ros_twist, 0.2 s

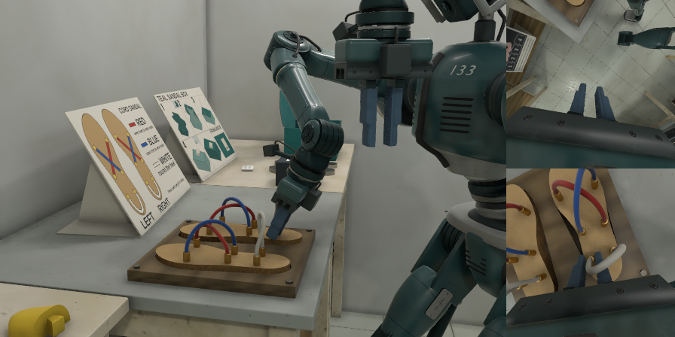R 443 -40 45, 32 -28 -90, -64 -77 1, 18. L 416 278 276, -1 1 -100, -99 11 1, 18. Base. Camera 758 845 375, -28 -93 -21, -96 29 0

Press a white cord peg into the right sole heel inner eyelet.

right_twist: {linear: {x: -0.018, y: 0.015, z: 0.015}, angular: {x: 0.00, y: 0.00, z: 0.00}}
right_gripper: {position: 0.026}
left_twist: {linear: {x: 0.000, y: 0.000, z: 0.000}, angular: {x: 0.00, y: 0.00, z: 0.00}}
left_gripper: {position: 0.018}
cmd_vel: {linear: {x: 0.000, y: 0.000}, angular: {z: 0.00}}
